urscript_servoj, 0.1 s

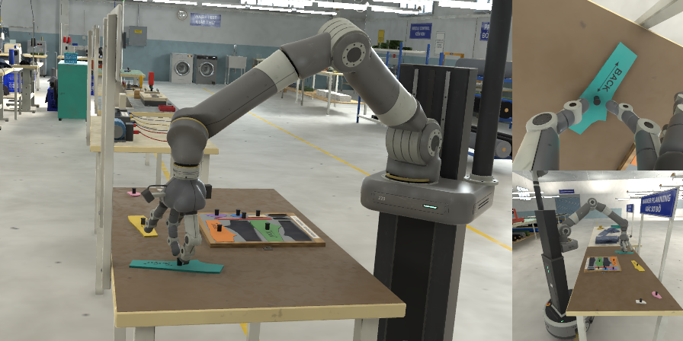R joints 13 49 -29 85 5 61 56, 583 -352 42, -4 -6 -100, -48 -87 7, 28, tips 0 -27 176, 30 125 157, 0 25 178, -30 124 157. Torso joints 747. Base. Camera 1814 552 524, -85 -49 -19, -51 86 6
servoj([0.2302, 0.8477, -0.5001, 1.4786, 0.0924, 1.0697, 0.9716])
rq_move(208)
set_thumb([0.000, -0.027, 0.176])
set_index([0.030, 0.125, 0.157])
set_middle([0.000, 0.025, 0.178])
set_ring([-0.030, 0.124, 0.157])
set_torso([0.747])
set_base([0.000, 0.000, 0.0000])

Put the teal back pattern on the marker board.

servoj([0.2332, 0.8586, -0.4954, 1.4815, 0.1043, 1.0512, 0.9739])
rq_move(223)
set_thumb([0.000, -0.022, 0.176])
set_middle([0.000, 0.020, 0.178])
set_base([0.000, 0.000, -0.0004])
